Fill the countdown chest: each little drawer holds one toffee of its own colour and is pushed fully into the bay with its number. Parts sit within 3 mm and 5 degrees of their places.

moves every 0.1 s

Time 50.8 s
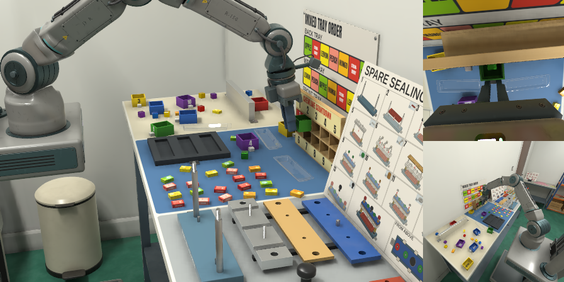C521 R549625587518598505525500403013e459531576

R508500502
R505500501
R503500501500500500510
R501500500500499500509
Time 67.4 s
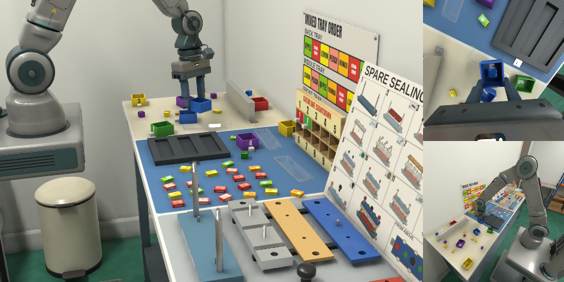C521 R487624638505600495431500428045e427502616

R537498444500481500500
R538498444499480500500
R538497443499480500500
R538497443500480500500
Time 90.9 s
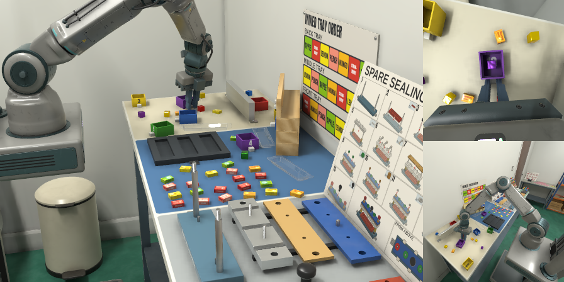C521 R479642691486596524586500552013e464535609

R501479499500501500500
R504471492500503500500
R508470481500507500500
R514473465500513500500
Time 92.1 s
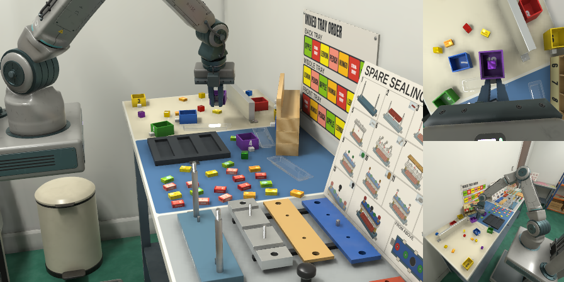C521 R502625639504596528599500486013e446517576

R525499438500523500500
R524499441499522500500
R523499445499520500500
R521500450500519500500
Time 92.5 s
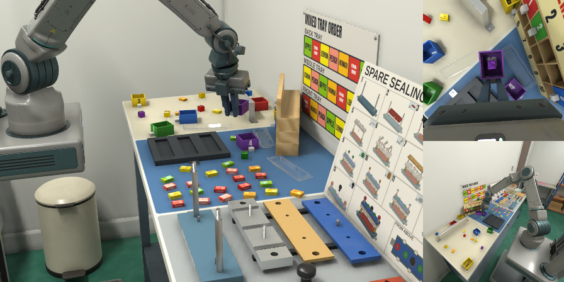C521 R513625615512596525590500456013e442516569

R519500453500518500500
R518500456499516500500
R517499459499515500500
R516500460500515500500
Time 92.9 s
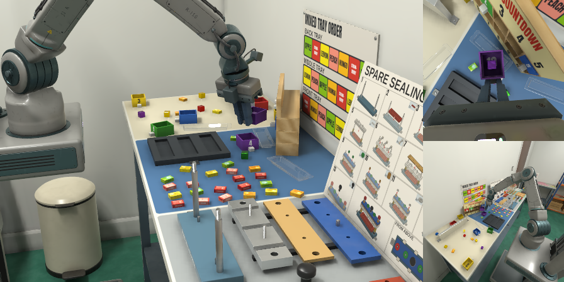C521 R521625596517596521577500436013e442517565

R515500461500514499500
R515500464500514499500
R515499465499514500500
R514499465499513500500
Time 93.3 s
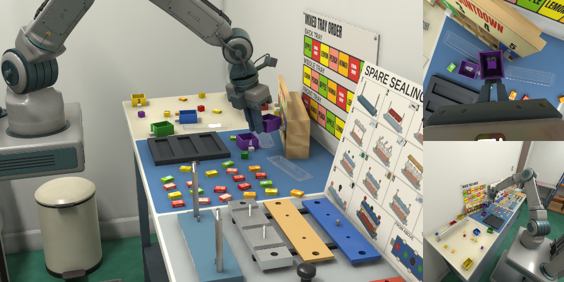C521 R527625582521596517562500422013e442519562

R514499466500513500500
R513500467500513499500
R513500468500512499500e503508492
R512499469499512500500e504509492
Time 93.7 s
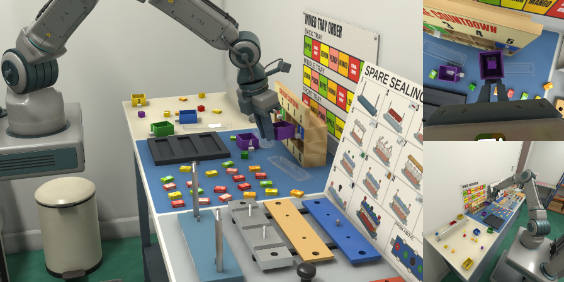C521 R533625569524596514548500413013e444522559

R512499470499512500500e505509494
R512499471500511500500e505508497
R512500473500510499500e506508497
R513501476500509499500
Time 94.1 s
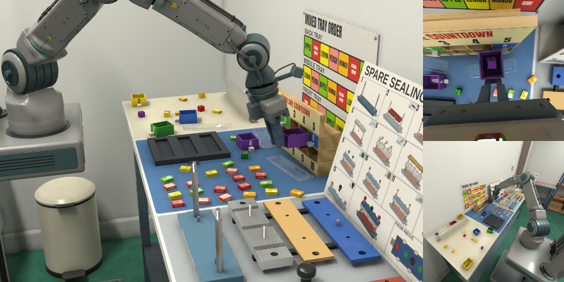C521 R538625557526596510535500406013e446526557

R514502482499508500500
R515503489499506500500
R515504494499504500500
R512504498
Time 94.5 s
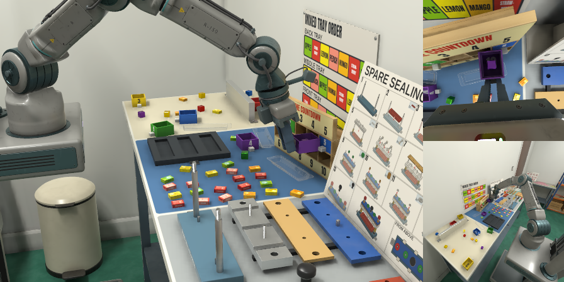C521 R544626552526596507527500404013e450531557

R508503500
R505502501
hold
hold
R502501502
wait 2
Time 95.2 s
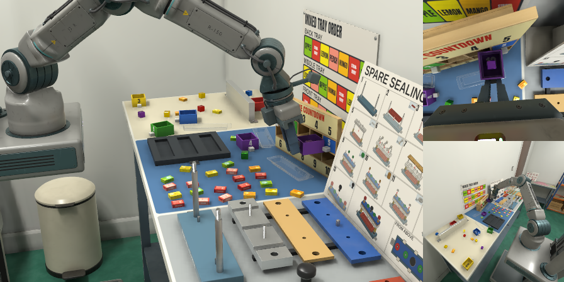C521 R546626551526596507526499403013e451532557

hold
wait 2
R497501500
R492501497
R489500493500497500500
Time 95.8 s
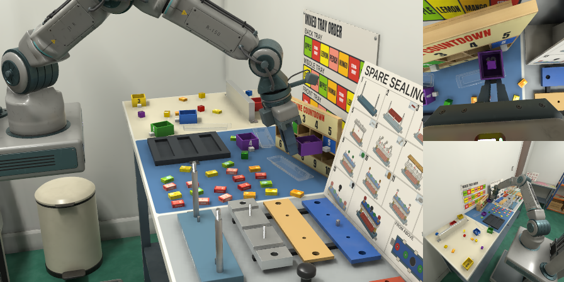C521 R544627551526596506526499404013e451531557

R489499490501493500500
R496499489501490500500
R501500489500490500500
R505500492500491500500
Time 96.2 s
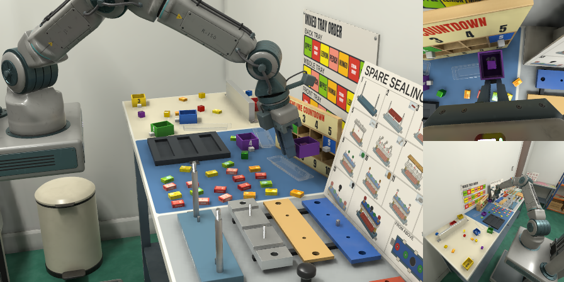C521 R543627546525596510539500408013e449533552

R504500494500493500500
R502500497
hold
hold
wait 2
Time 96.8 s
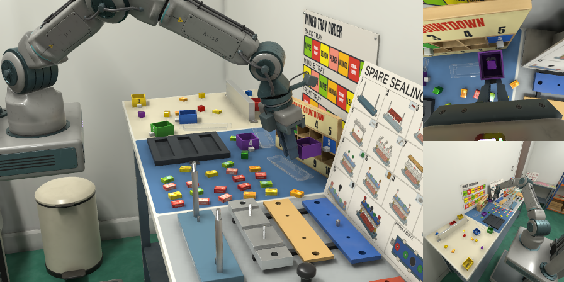C521 R544626545525596512543500410013e449535550

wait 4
R503507496
R506513491
R509517490
R510515492
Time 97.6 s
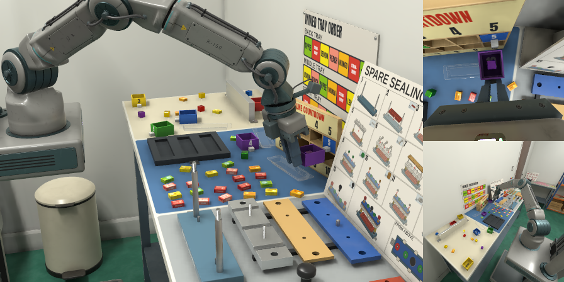C521 R546631542525596512543500410013e451540549

R511510498
R511504502
R508500503
R505499503
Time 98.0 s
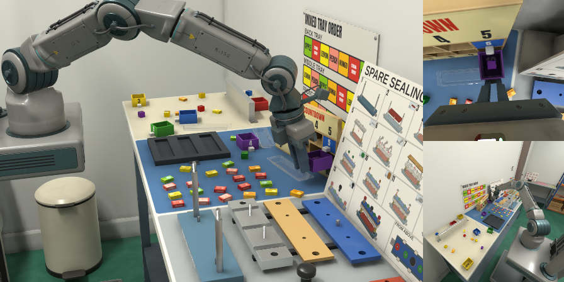C521 R550633542525596512543500410013e455545550

R504500502
R504501502
R504500502
R505500502
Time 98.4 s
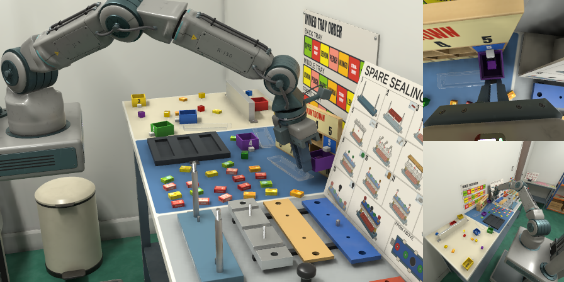C521 R551633543525596512543500410013e456546551

R504500502
hold
hold
hold
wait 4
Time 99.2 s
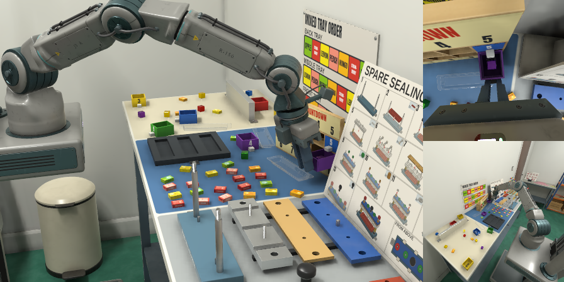C521 R552634543525596512543500410013e456546551

hold
R501499501500500500500
hold
hold
hold
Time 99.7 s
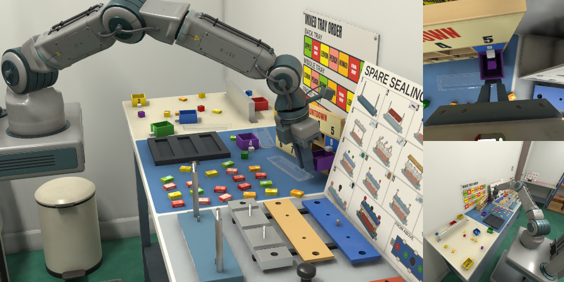C521 R552634543524596511543500410013e457546551

R491499502
R482498503
R479494503
R484489501500499500500
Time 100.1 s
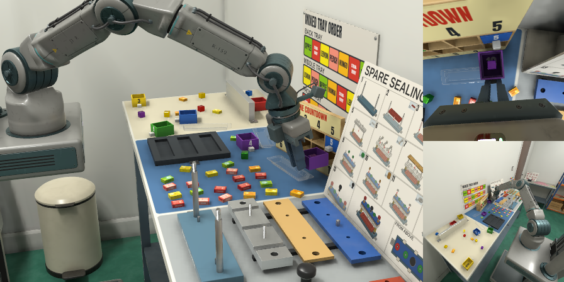C521 R547632544525596511543500410013e453541550

R492483501500498501500
R497480501500498501500
R500486500
hold
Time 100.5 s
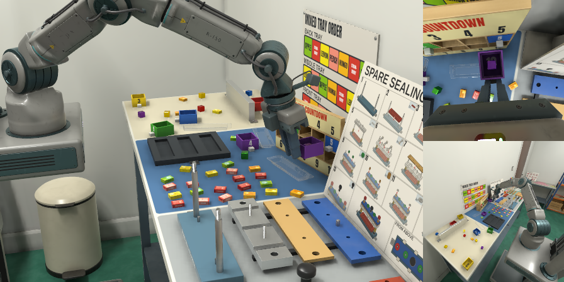C521 R545626545524596512545500411013e450536551

hold
hold
hold
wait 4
R503507496
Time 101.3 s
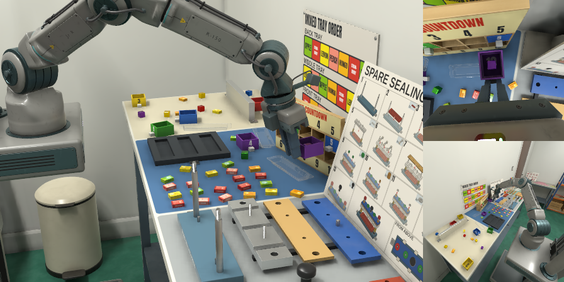C521 R545626544524596512545500411013e450536551

R506514493
R509519491500499500500
R511516493
R512510498
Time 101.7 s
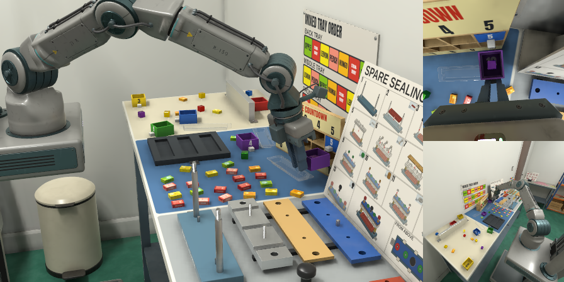C521 R549633541524596512546500411013e454543549

R512504503
R508501504
R505500502
R503499501
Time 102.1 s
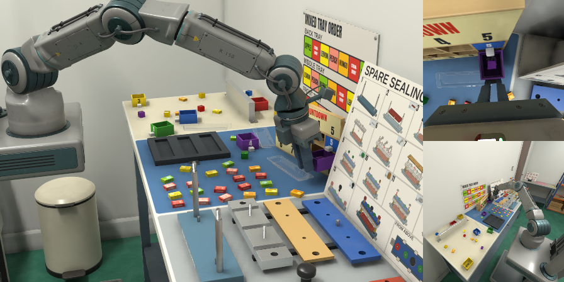C521 R552633542524596512546500411013e457547551

R504499502
R504500503
R504500502
R504500502
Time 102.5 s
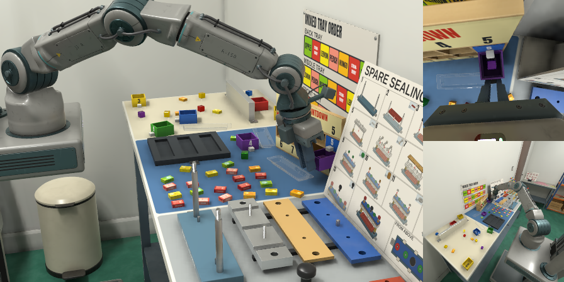C521 R553633543524596512546500411013e457548551

hold
hold
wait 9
R499500500
R497501499
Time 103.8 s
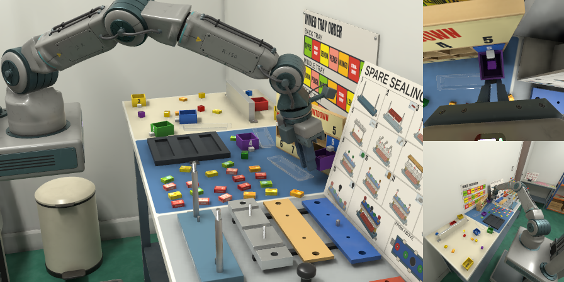C521 R553633543524596512546500411013e458548552

R498501498500498501500
R499501498500497501500
R501501500500498501500
hold
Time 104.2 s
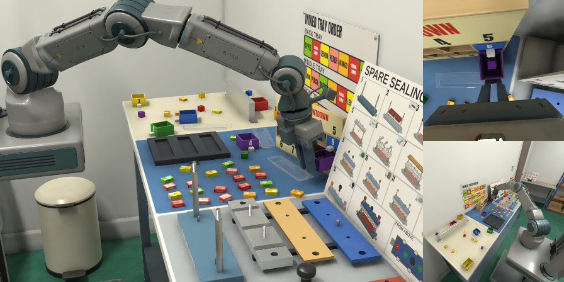C521 R553634543522597513548500412013e458549551

R501500501
R502500500
R503500501
R504500502
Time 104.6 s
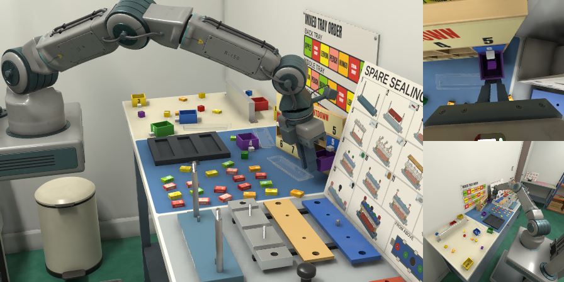C521 R554634543522597512548500412013e459550552

R504500503
R505500503
hold
hold
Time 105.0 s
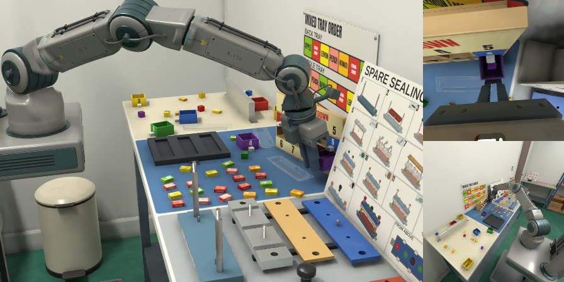C521 R556634544522597513548500412013e460551553

hold
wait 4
R504500503
R508500505
R511500506
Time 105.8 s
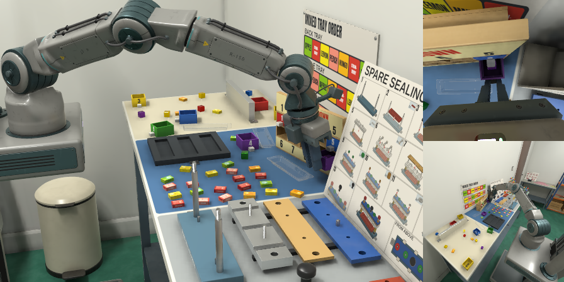C521 R557634545522597513548500412013e461552554

R510500506499500500500
R508500505
R507500504
R505500503
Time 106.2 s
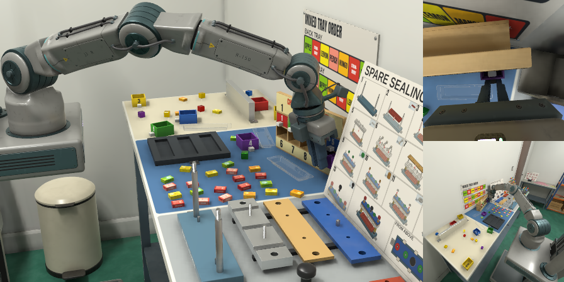C521 R561634547522597512548500412013e464556556

R503500502500500500510
R501500501500500500509
hold
hold
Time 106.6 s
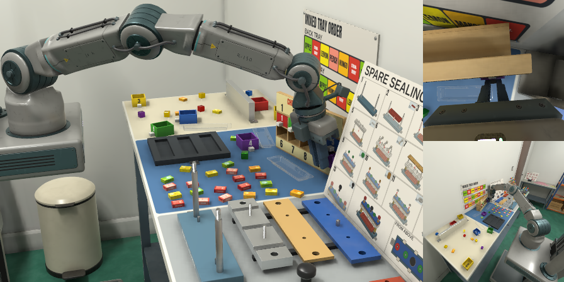C521 R561634547522597512548500412013e464557557

hold
hold
R500500500501500499500
R499501499503500496500
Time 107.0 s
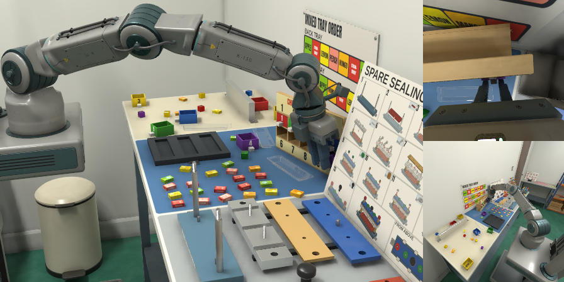C521 R561634547523596513548500412022e464556557

R498502498505500492500
R498501498505499489500
R500500500505499489500
R502500502504500493500
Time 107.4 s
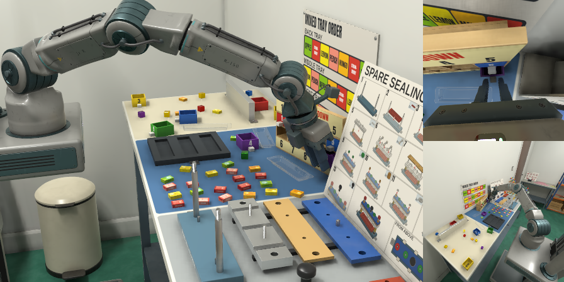C521 R561634547536591520549500413022e458552550

R503501502
R504500503
R504500503
R504500502
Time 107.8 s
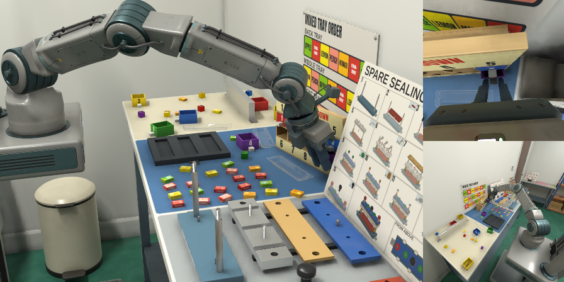C521 R563635548537591521548500413022e458553549

R504500501
R504500502
R504499502
R504500503
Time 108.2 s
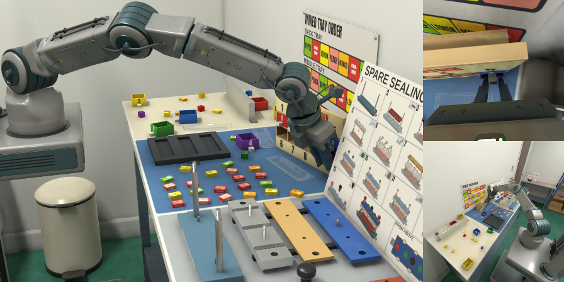C521 R564634549537591521548500413022e460555550

R504500503
R504500502
R504499501
R503500502
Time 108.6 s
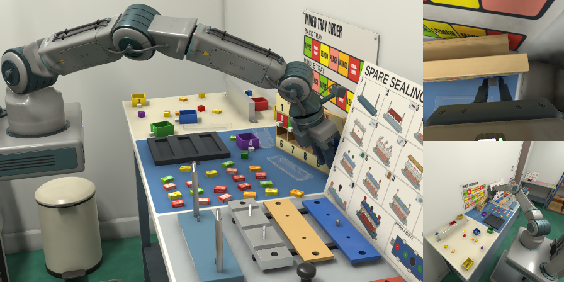C521 R566634549537591521548500413022e461556551

R503500502
R502500501
hold
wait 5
R495500498
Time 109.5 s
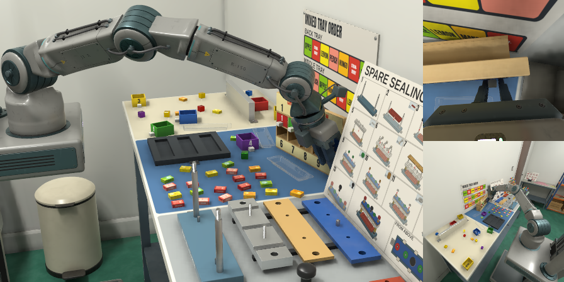C521 R566635550537591521548500412022e462557552

R489499495
R487494493498500502500e491489493
R489488494497500505503e497491501
R494482497496500508500
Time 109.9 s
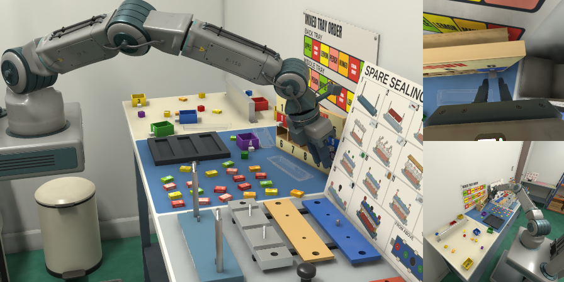C521 R562632548534592519548500413023e459553550

R498479499495500510500
R504482503495500509500
R509489505497500506500
R510496506
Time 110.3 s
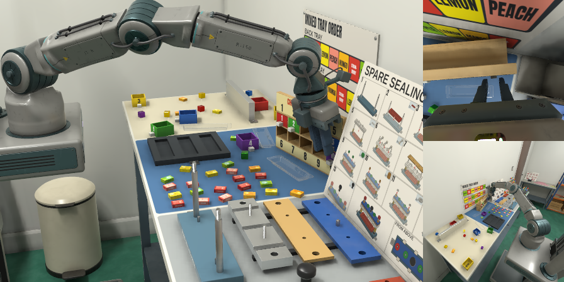C521 R563626548524596513548500413025e464555558

R508499504
R505500503
hold
hold
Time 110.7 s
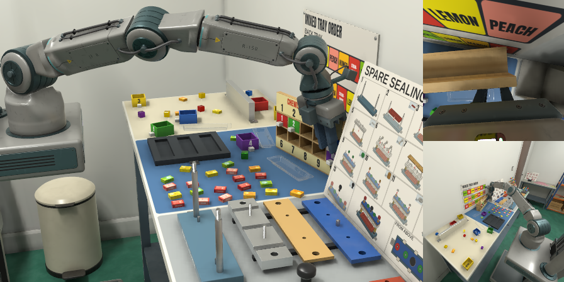C521 R566625550523597513548500412025e467558560

R499500499
R499500499500500500495
R500500500
hold
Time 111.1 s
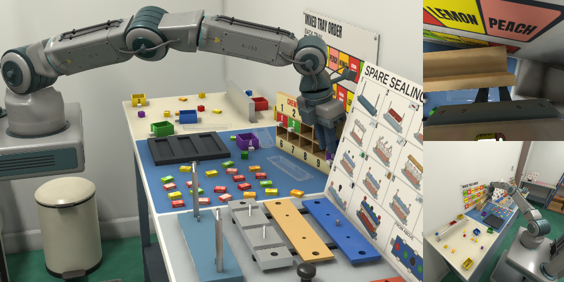C521 R565625549523597513548500412020e466558560

hold
hold
R500500500500500500497
hold
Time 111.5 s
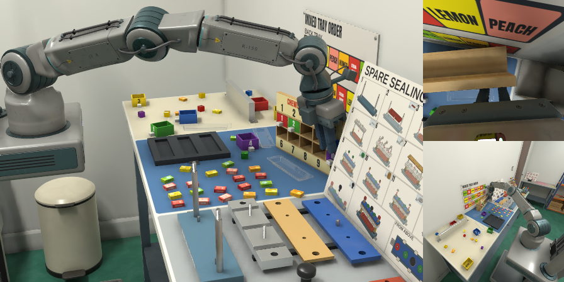C521 R565625549523597513548500412017e466558560

R500500500500500500496
hold
R500500500500500500493
hold
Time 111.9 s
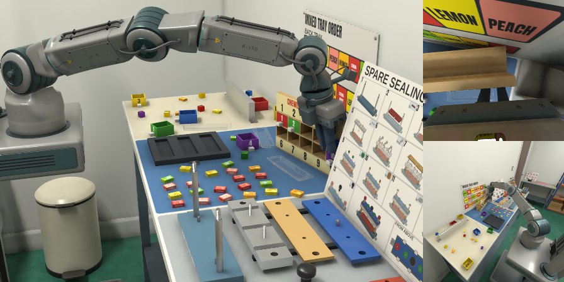C521 R566625549523597513548500412013e467559560

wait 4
R499500500
R497499499
R495499498
R493499497
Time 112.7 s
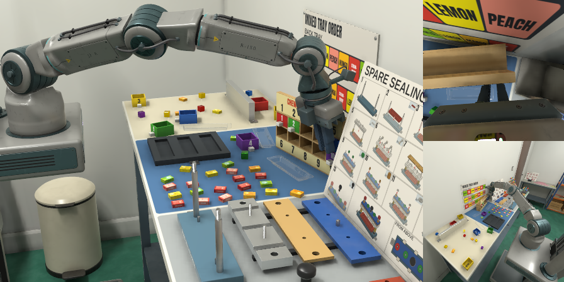C521 R565625549523597513548500412013e466557559

R492500496
R490500495
R489500495
R489499495
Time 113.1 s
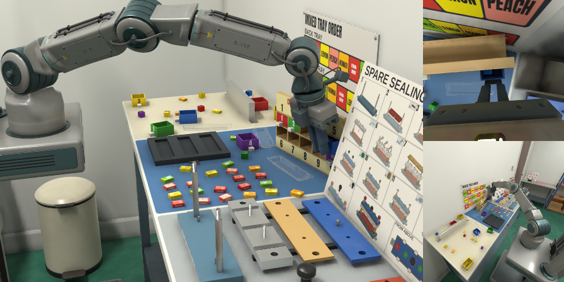C521 R560625547523597513548500412013e462552556

R490500495
R491499495
R492500496
R494500497
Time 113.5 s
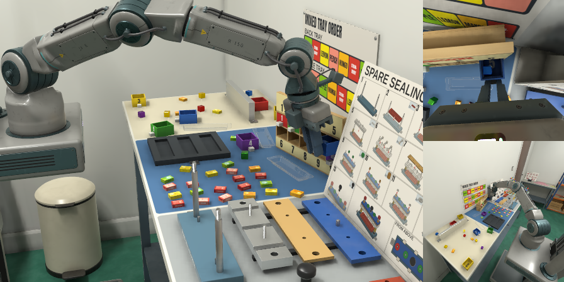C521 R557625545523597513548500412013e460549554

R495500498
R497499498
hold
hold
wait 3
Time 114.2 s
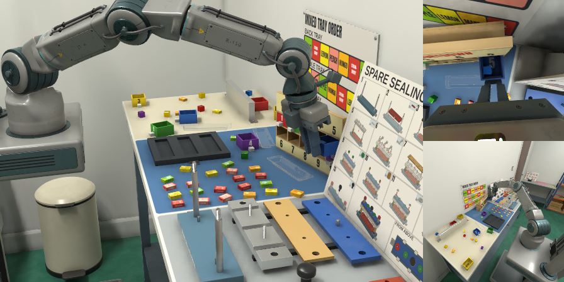C521 R556625544523597513548500412013e459548553

R489500495
R479500490
R472499491
R473500498501500500500
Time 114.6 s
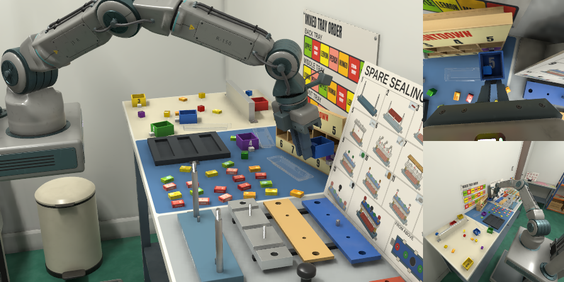C521 R549625541523596513548500412013e453542550

R474500512
R473500523
R470500534500501500500
R467501540e480468511
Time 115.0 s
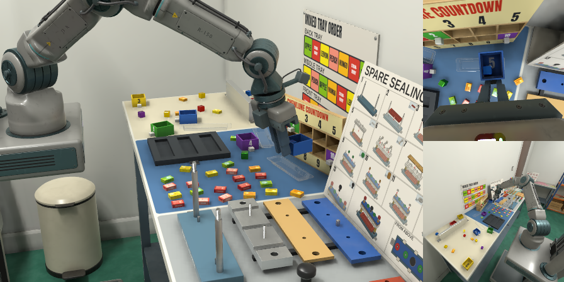C521 R538625549523596513548500412013e445530551

R464500547500501500500
R463500553500501501500
R465500558500502501500
R468500561501503501500
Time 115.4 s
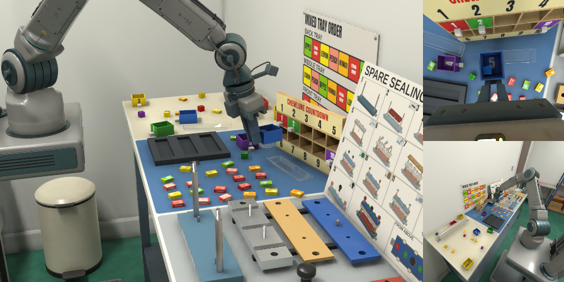C521 R522626570523596512546500411013e438517560

R472500562501503500500
R475500563500503500500
R476500564500502500500
R477499563500502501500
